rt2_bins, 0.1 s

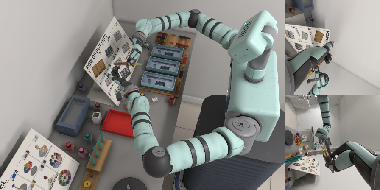R 551 -40 325, 42 73 -54, -43 68 59, 4, tips 13 27 104, 15 49 106, 5 38 52. L 572 28 379, 33 -65 69, -63 40 67, 0, tips 53 -81 67, 19 -54 80, 4 -56 85. Base. Camera 277 723 1142, 16 -59 -79, -97 -26 0

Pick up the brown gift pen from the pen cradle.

0 122 135 127 115 123 145 255 129 128 128 128 128 128 128 128 128 131 135 126 117 133 136 255 128 128 128 128 128 128 128 128 128 128 128 128
